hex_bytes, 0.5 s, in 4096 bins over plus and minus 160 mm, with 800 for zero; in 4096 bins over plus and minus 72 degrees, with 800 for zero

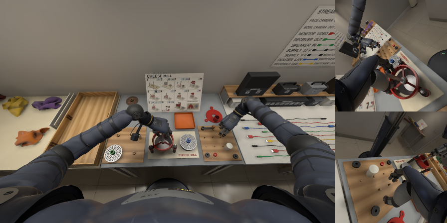R 371 680 331, -1 100 1, -77 0 -64, 52, tips 15 13 124, 24 80 125, 6 81 126, -10 40 66, -21 39 59. L -29 592 264, 4 100 3, -99 3 11, 24, tips 15 -27 125, 24 -66 125, 6 -67 126, -10 -41 63, -22 -40 58. Base. Head 0 54. Camera 1625, 0 81 58, 100 0 0

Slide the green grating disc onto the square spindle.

80080080080080080072F800800800800800800800800800800800800800800800891A695907D588D7C79668008238037FF7DB8048007D980080080181480780880D800800800800800
